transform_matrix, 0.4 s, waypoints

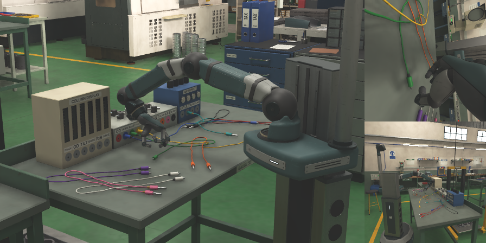R 304 -441 46, 25 45 -86, -88 47 -1, 15, tips 17 26 106, 18 68 108, 6 43 74. Base. Camera 1203 1435 767, -46 -84 -28, -88 48 0
matrix: -0.398 -0.883 0.248 0.304 -0.759 0.468 0.453 -0.441 -0.516 -0.008 -0.856 0.046; gripper: 0.015; thumb: 0.017 0.026 0.106; index: 0.018 0.068 0.108; middle: 0.006 0.043 0.074
base: 0.000 0.000 0.000

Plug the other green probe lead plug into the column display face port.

matrix: -0.405 -0.879 0.252 0.302 -0.755 0.477 0.450 -0.442 -0.516 -0.008 -0.857 -0.005; thumb: 0.017 0.025 0.106; index: 0.017 0.067 0.107
